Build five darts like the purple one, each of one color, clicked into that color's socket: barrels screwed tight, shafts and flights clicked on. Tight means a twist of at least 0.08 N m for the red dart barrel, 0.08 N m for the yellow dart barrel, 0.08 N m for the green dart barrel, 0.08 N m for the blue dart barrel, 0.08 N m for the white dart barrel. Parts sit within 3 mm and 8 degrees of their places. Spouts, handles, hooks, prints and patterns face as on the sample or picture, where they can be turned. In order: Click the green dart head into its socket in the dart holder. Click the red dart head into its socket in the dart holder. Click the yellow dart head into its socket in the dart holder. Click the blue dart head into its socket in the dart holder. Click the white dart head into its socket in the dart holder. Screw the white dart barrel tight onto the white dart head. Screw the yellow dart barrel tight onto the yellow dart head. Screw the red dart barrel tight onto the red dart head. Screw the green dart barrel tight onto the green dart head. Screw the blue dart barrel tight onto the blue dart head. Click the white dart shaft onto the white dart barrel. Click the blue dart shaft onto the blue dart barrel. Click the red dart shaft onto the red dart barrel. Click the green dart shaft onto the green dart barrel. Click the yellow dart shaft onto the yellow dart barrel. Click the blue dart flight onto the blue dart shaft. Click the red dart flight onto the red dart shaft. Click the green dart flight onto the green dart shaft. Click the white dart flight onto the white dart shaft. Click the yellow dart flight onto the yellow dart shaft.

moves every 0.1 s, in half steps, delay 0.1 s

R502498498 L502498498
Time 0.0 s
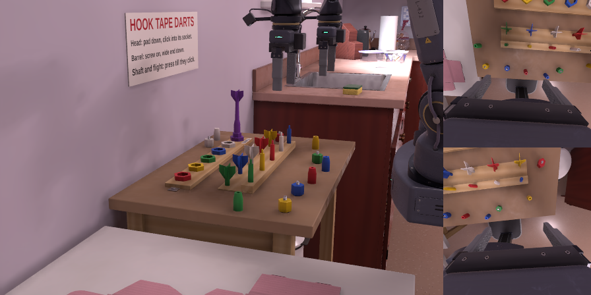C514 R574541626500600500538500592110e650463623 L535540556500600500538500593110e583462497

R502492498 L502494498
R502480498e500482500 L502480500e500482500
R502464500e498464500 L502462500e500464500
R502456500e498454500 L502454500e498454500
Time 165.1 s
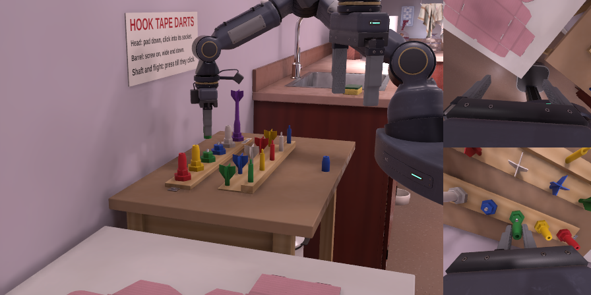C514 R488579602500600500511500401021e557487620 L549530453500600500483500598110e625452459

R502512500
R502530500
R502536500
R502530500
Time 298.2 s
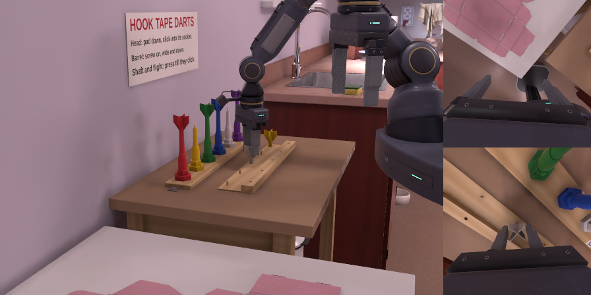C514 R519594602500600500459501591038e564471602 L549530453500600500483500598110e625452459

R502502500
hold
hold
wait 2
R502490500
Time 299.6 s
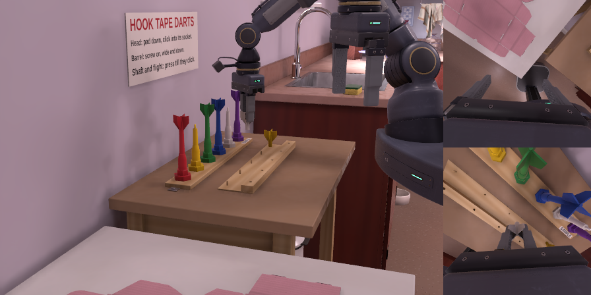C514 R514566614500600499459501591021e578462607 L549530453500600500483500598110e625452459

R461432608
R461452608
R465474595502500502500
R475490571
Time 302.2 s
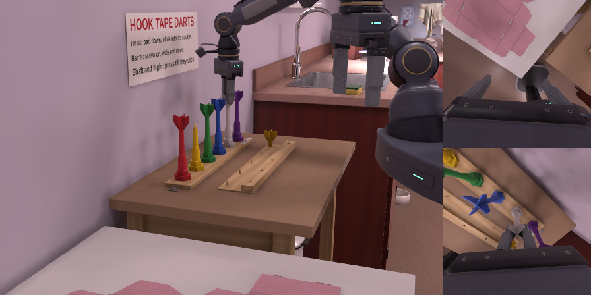C514 R503565642499600501459499591021e568472616 L549530453500600500483500598110e625452459

hold
R502514502
R502498502
R502494500
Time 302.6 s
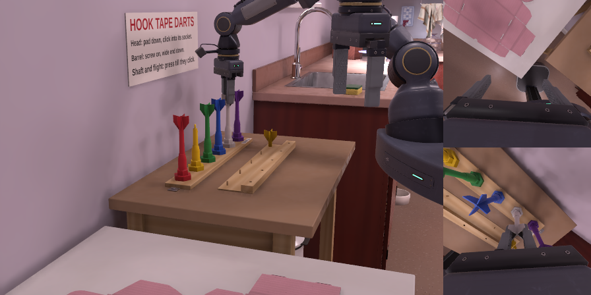C514 R503565642500600500459500591021e569472615 L549530453500600500483500598110e625452459

R502494500
hold
hold
R502494500500500500517
hold
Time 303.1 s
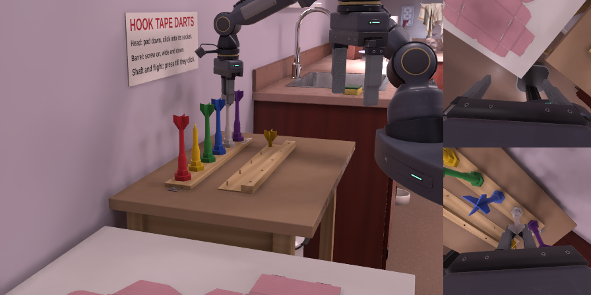C514 R503565642500600500459500591021e569472615 L549530453500600500483500598110e625452459

hold
hold
hold
hold
R502496500
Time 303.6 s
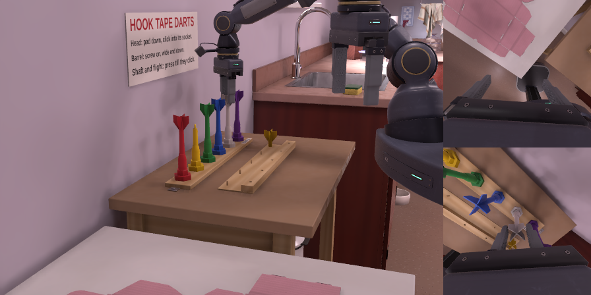C514 R503564642500600500459500591038e569471615 L549530453500600500483500598110e625452459

R502482500
R504464499e507490491
R504448499
R508444499
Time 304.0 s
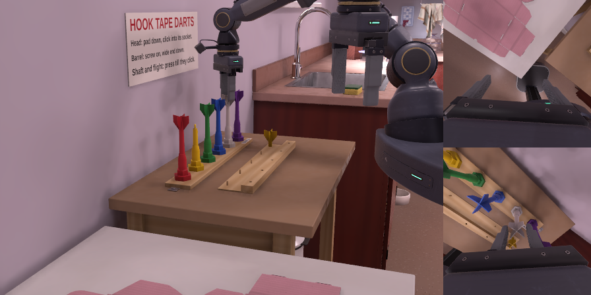C514 R503559642500600500459500591038e571469614 L549530453500600500483500598110e625452459

R527468504
R552502510
R582538517
R605566521
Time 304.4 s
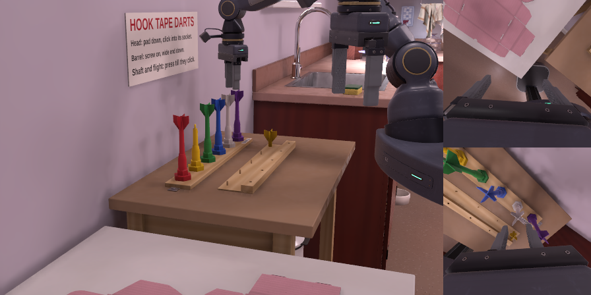C514 R509554643500600500459500591038e576466614 L549530453500600500483500598110e625452459

R613584522
R604592519
R575590514
R546582509
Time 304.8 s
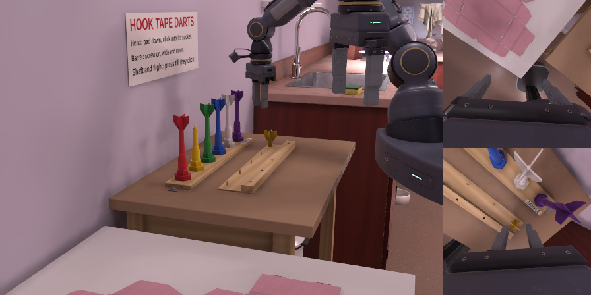C514 R533574648500600500459500591038e583464619 L549530453500600500483500598110e625452459

R523564502
R508540501
R504518499
hold
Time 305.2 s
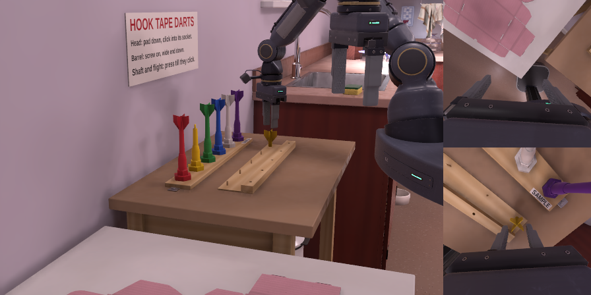C514 R537585649500600500459500591038e579467621 L549530453500600500483500598110e625452459

hold
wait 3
R500498498
hold
R500498500
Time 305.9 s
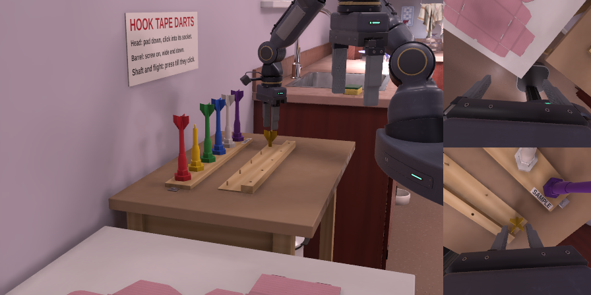C514 R537586649500600500459500591038e579467621 L549530453500600500483500598110e625452459

hold
R502498500
R504502499
R504516497
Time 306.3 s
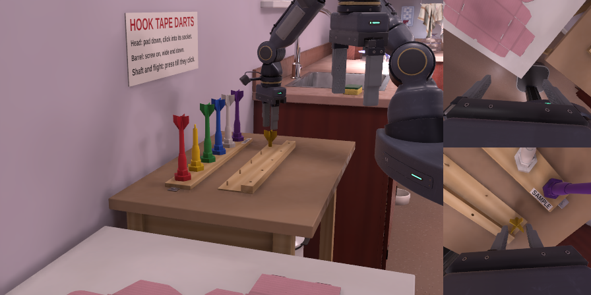C514 R537586649500600500459500591038e579467621 L549530453500600500483500598110e625452459

R502530498
R502536500
R502534502500500500462
R502522500
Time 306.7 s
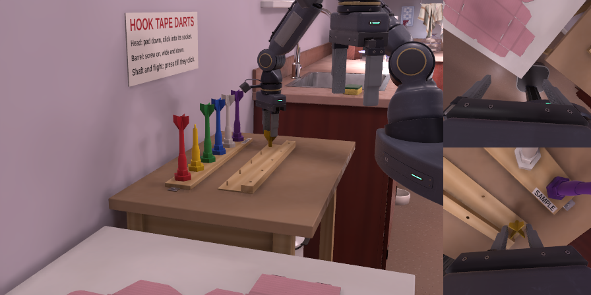C514 R537592649500600500459500591038e576470623 L549530453500600500483500598110e625452459

hold
R502500498
hold
hold
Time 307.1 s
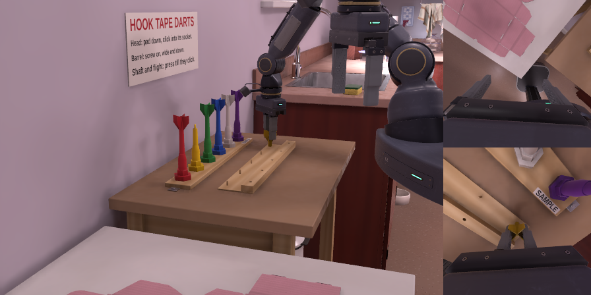C514 R537594649500600500459500591021e574472624 L549530453500600500483500598110e625452459

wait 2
R502490500
R502478500
R500460498
R494442491
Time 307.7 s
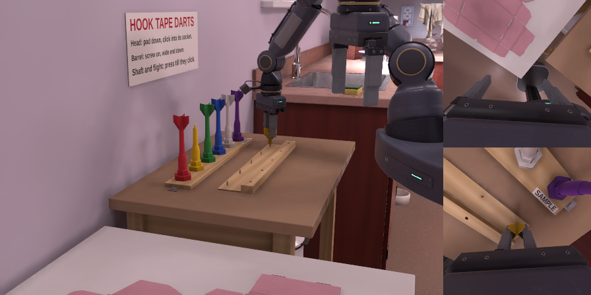C514 R537592649500600500459500591021e575471623 L549530453500600500483500598110e625452459

R482424475
R464414455
R444410432
R431410414
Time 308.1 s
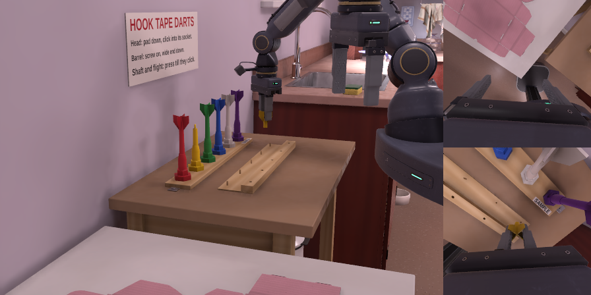C514 R531575642500600500459500591021e581464618 L549530453500600500483500598110e625452459

R428412408
R426412409
R424414407
R424424407
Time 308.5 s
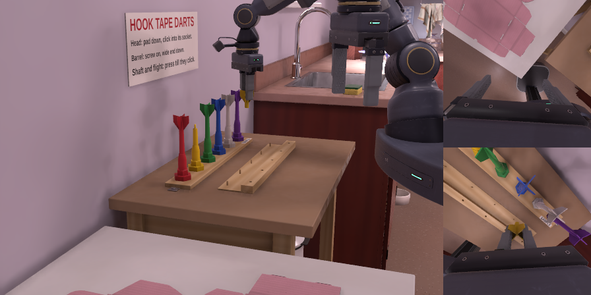C514 R512554620500600500459500591021e581460608 L549530453500600500483500598110e625452459

R426442409
R424460407
R424484409
R426506409e434538446
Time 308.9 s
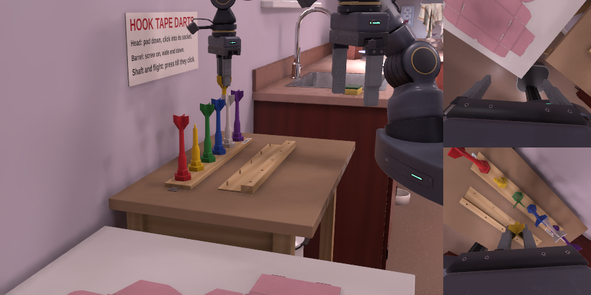C514 R496545600501600500459500591021e571465600 L549530453500600500483500598110e625452459

R432528416
R437544421
R455542445
R472530466
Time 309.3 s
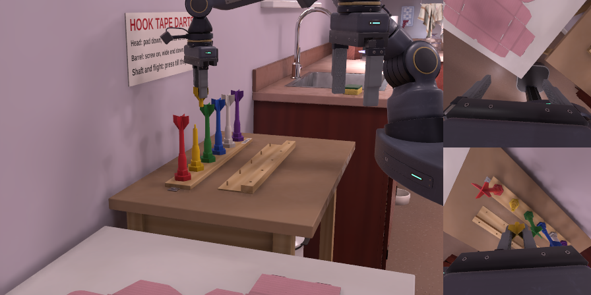C514 R482553585501600500459500591021e558474590 L549530453500600500483500598110e625452459

R489514484
hold
hold
hold
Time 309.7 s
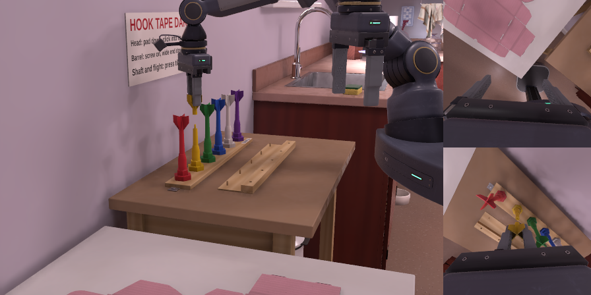C514 R481555582500600500459500591021e556476589 L549530453500600500483500598110e625452459

hold
hold
hold
R503498504
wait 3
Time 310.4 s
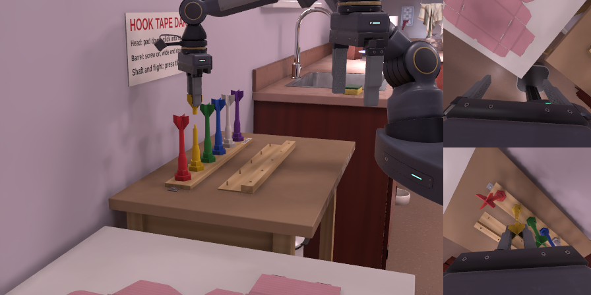C514 R481555583500600500459500591021e556476589 L549530453500600500483500598110e625452459

R502514500
R502528500
R502530502
R502522502
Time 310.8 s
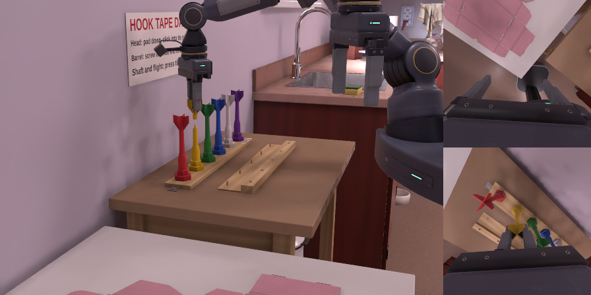C514 R481560583500600500459500591021e555477589 L549530453500600500483500598110e625452459

R502522502
R502522500
R502514500
hold
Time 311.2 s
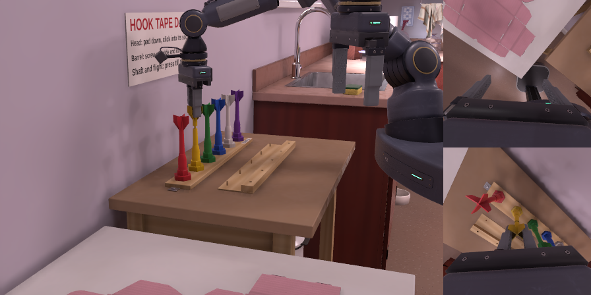C514 R481563583500600500459500591021e555478589 L549530453500600500483500598110e625452459

hold
R502516502
R504524501
R504534501
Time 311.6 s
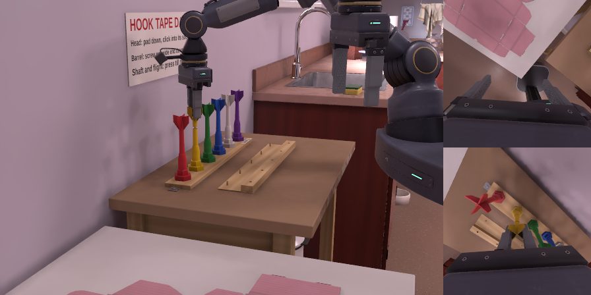C514 R481563583500600500459500591021e554478589 L549530453500600500483500598110e625452459

R504540501
R504540501
hold
hold
R502514502
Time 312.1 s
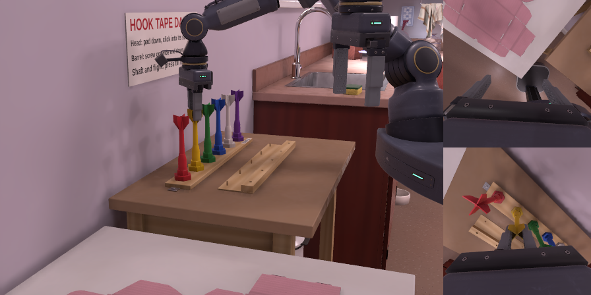C514 R481565583499600500459500591021e554479589 L549530453500600500483500598110e625452459

R502498502
R502494502
R504494501
hold
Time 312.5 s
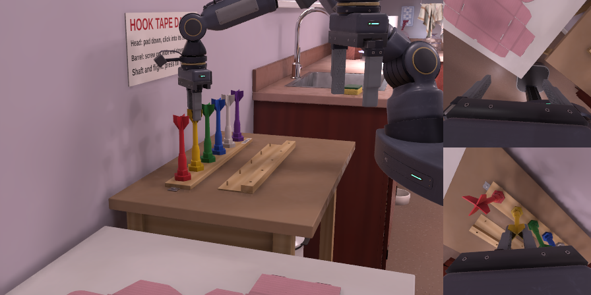C514 R481565583500600500459500591021e554479589 L549530453500600500483500598110e625452459

hold
R502494502500500500517
hold
hold
hold
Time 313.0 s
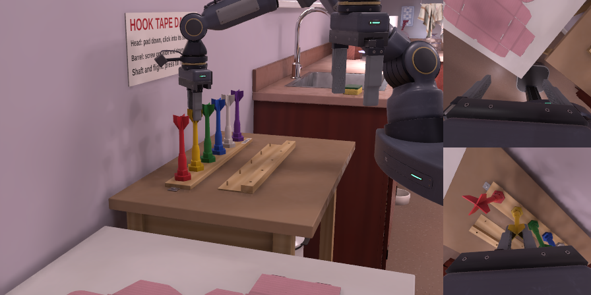C514 R481565583500600500459500591021e554479589 L549530453500600500483500598110e625452459

hold
hold
R502498500
R502480500
R504460499500500500540
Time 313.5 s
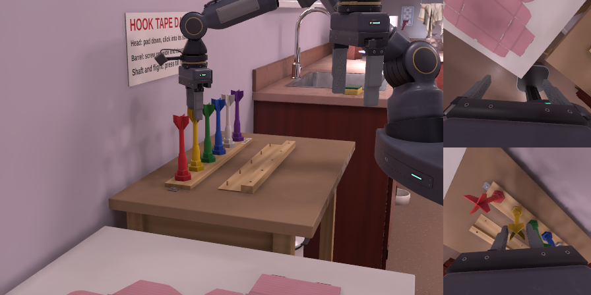C514 R481563583500600500459500591038e555478589 L549530453500600500483500598110e625452459

R513442496500500500540
R527436492500500500540
R558456480500500500540
R584480470500500500540
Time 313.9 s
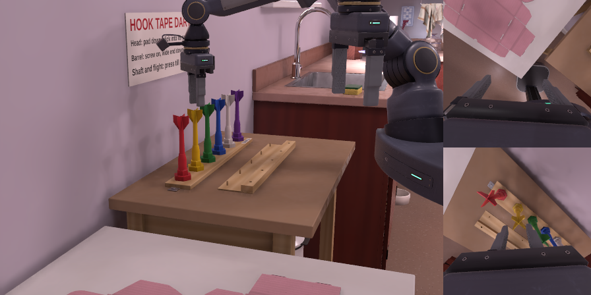C514 R483553582500600500459500591039e559474589 L549530453500600500483500598110e625452459

R601496463500500500527
R599498464
R578498471
R550498484
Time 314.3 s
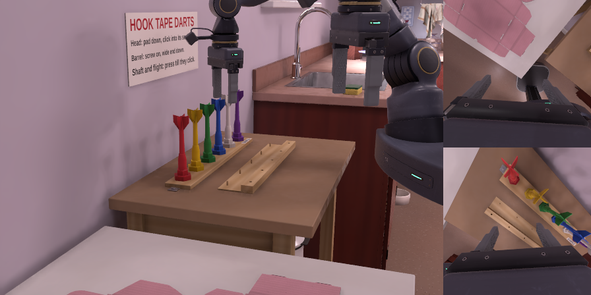C514 R505551574499600500459500591080e576460591 L549530453500600500483500598110e625452459

R523500492
R508500499
hold
hold
